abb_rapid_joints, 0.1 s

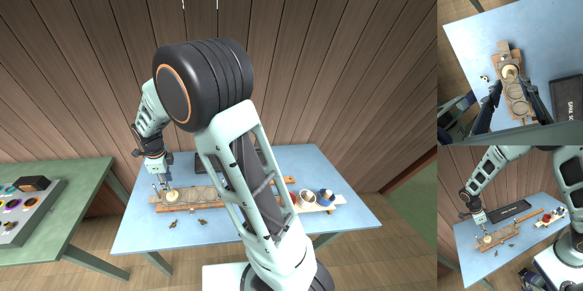R joints -39 30 2 103 -2 48 -50, 405 314 155, 0 -1 -100, 100 2 0, 45. Torso joints 375. Base. Camera 3 128 718, 74 -6 -67, -8 -100 0
MoveAbsJ [-38.9,29.6,1.6,102.8,-1.6,47.6,-49.6], vmax, fine, tool0;
g_MoveTo 44.6;
Set_torso [374.7];
Set_base [0.0,0.0,0.0];

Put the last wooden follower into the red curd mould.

MoveAbsJ [-38.8,31.2,1.7,103.3,-1.7,45.6,-49.4], vmax, fine, tool0;
Set_base [-0.1,0.0,0.0];
